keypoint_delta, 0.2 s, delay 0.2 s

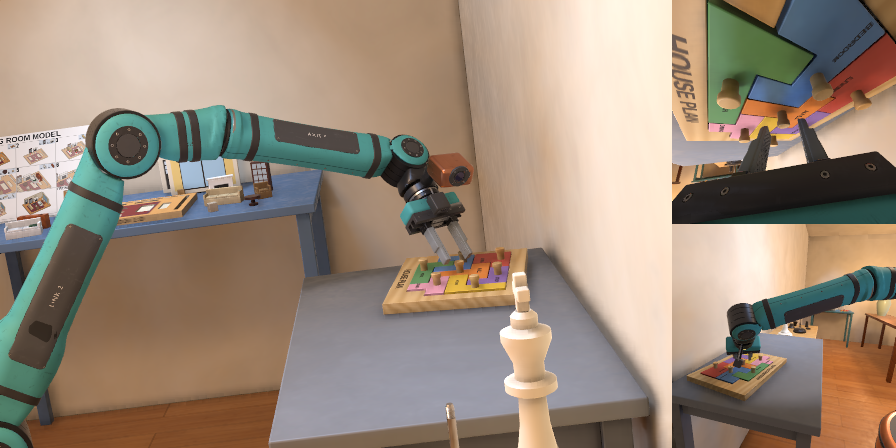R 158 491 1936, 31 75 -59, 88 0 47, 38. Camera 551, -3 20 98, 99 14 0

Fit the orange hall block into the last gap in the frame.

R437435524
